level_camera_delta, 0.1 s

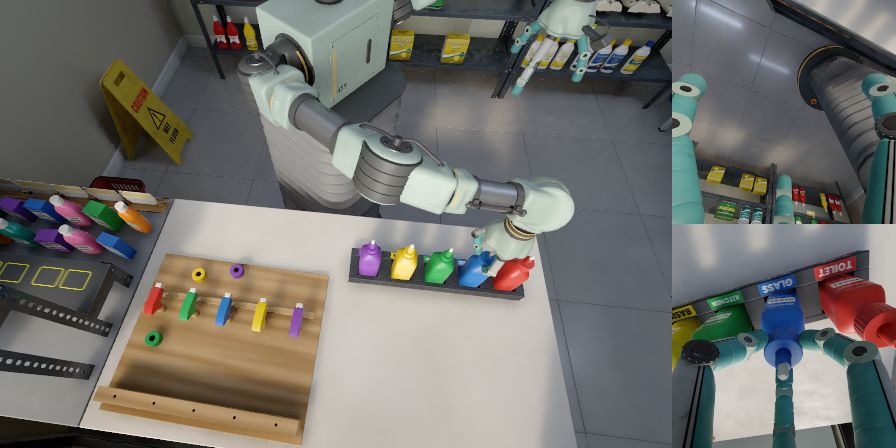R 347 716 301, 0 100 0, 61 0 -79, 32, tips 0 -25 146, 21 12 147, -20 12 146. L 425 463 630, 0 100 0, -69 0 -72, 142, tips 0 82 147, 71 -41 147, -71 -41 147. Base. Camera 879, -1 88 48, 100 1 0

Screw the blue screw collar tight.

R500502499500522500482t500515493i481489489m518489490 L500500500 B500500500
